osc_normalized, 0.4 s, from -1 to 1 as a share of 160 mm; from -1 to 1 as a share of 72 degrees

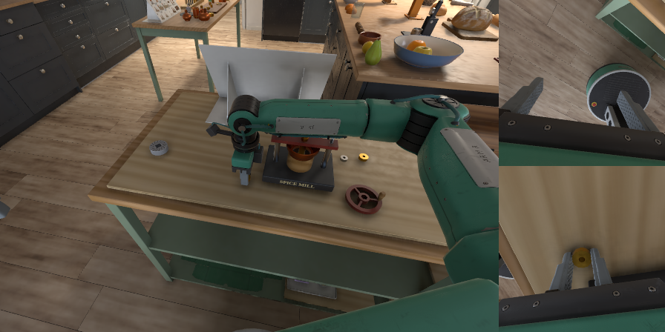R 562 -98 29, 0 0 -100, 92 -40 0, 26. L 436 420 191, 0 0 -100, 0 -100 0, 110. Base. Camera 133 -15 528, 68 -15 -72, -21 -98 0

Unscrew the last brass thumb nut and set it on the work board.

[-0.004, 0.002, 0.000, -0.001, 0.002, -0.001, 0.27, 0.000, 0.000, 0.000, 0.000, 0.000, 0.000, -1.00, 0.000, 0.000, 0.000]
